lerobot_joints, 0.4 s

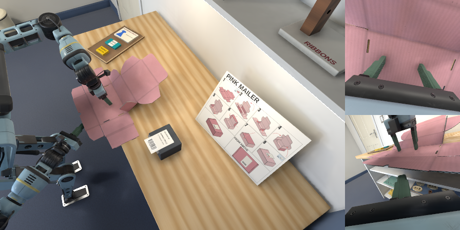R joints -4 22 -29 127 -156 3 -25, 325 -60 736, 80 60 -11, 60 -80 1, 0. L joints 120 16 -106 101 -107 74 -90, 500 29 776, 22 1 -98, 3 -100 0, 84. Torso joints 349. Base. Camera 482 -763 1694, 26 48 -84, 88 -47 0
{"right_j1.pos": -4.2, "right_j2.pos": 21.9, "right_j3.pos": -28.9, "right_j4.pos": 126.8, "right_j5.pos": -156.4, "right_j6.pos": 2.6, "right_j7.pos": -25.2, "right_grip.pos": 0, "left_j1.pos": 119.9, "left_j2.pos": 16.2, "left_j3.pos": -106.1, "left_j4.pos": 100.5, "left_j5.pos": -107.3, "left_j6.pos": 73.9, "left_j7.pos": -89.7, "left_grip.pos": 76, "t1.pos": 349.0, "forward.pos": 0.0, "left.pos": 0.0, "turn_left.pos": 0.0}

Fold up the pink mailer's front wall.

{"right_j1.pos": -2.5, "right_j2.pos": 17.9, "right_j3.pos": -26.2, "right_j4.pos": 132.5, "right_j5.pos": -145.4, "right_j6.pos": 14.2, "right_j7.pos": -36.0, "right_grip.pos": 0, "left_j1.pos": 118.7, "left_j2.pos": 15.1, "left_j3.pos": -107.4, "left_j4.pos": 98.7, "left_j5.pos": -108.2, "left_j6.pos": 73.7, "left_j7.pos": -89.7, "left_grip.pos": 77, "t1.pos": 348.2, "forward.pos": 0.1, "left.pos": 0.0, "turn_left.pos": 0.0}
